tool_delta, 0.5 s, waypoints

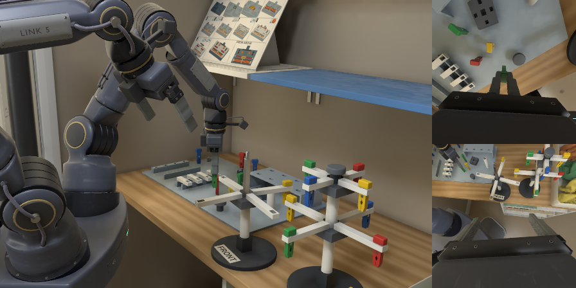R -86 192 840, 38 83 40, 72 0 -69, 110. L 4 470 1356, 1 100 0, -4 0 -100, 13. Base. Camera 597, 0 28 96, 100 -2 0

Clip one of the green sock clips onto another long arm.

R499500500 L516593408499502581495 B500500500
